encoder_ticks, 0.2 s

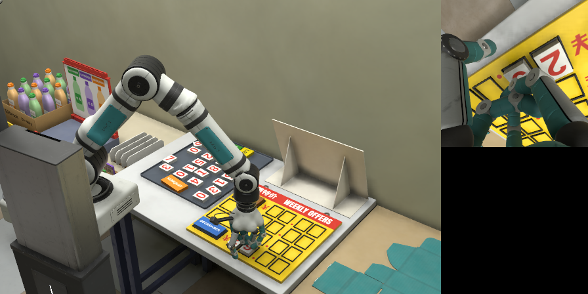R joints 68 32 112 -4 38 -56, 228 -454 41, -5 0 -100, 99 -15 -5, 49, tips 0 -49 147, -14 4 118, 16 19 145, -14 18 145, 20 7 91. Torso joints 666. Base. Camera -871 -1069 1173, 72 45 -52, 51 -86 -4
2825,2407,3322,2000,2478,1409,49,0,-49,147,-14,4,118,16,19,145,-14,18,145,20,7,91,666,0,0,2048

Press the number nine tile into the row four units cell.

2823,2435,3320,1991,2457,1419,54,0,-49,147,-17,6,113,15,23,148,-16,23,148,20,7,93,665,0,0,2048
